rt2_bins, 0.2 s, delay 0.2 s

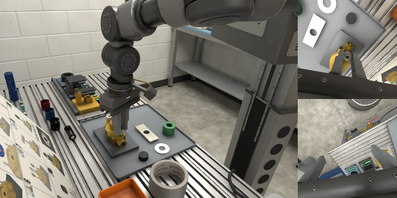R 412 -330 1129, 0 0 -100, 0 100 0, 110. L 560 131 940, 0 0 -100, 79 62 0, 19. Base. Camera 656 652 1325, -28 -83 -48, -96 29 6

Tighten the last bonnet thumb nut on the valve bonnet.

0 128 128 128 128 128 128 0 128 128 128 128 128 42 255 128 128 128
